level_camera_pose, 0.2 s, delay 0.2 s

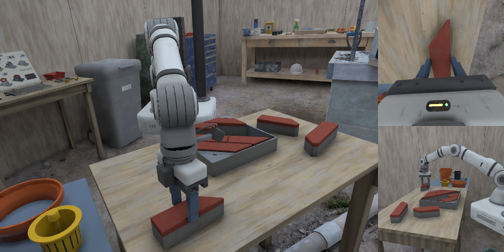R -34 360 413, 0 100 0, 57 0 -82, 51. Base. Camera 416, -3 39 92, 100 7 0
R492590353500600500557500418051 B500500500

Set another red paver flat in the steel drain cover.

R492588353500600500557500418038
